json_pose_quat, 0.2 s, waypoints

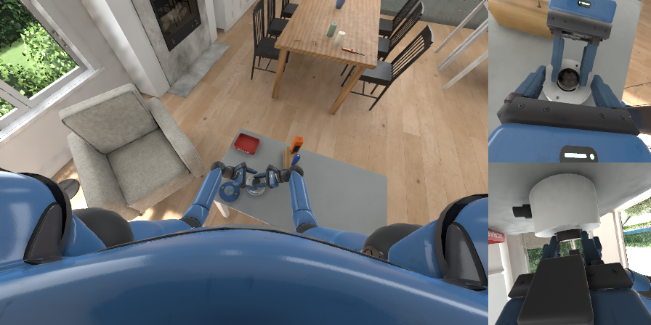R 432 -50 79, -1 81 -59, -100 -1 0, 43. L 432 -37 93, 0 -82 -57, -100 0 1, 88. Base. Camera 95 3 932, 47 2 -88, 5 -100 0
{"right": {"position": [0.432, -0.050, 0.079], "rotation": [0.320, -0.632, 0.627, 0.323], "gripper": 0.043}, "left": {"position": [0.432, -0.037, 0.093], "rotation": [0.328, 0.629, -0.626, 0.325], "gripper": 0.088}, "base": [0.000, 0.000, 0.000]}

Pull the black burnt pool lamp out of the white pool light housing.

{"right": {"position": [0.432, -0.049, 0.080], "rotation": [0.320, -0.632, 0.628, 0.323], "gripper": 0.033}, "left": {"position": [0.432, -0.046, 0.072], "rotation": [0.327, 0.629, -0.625, 0.326]}}
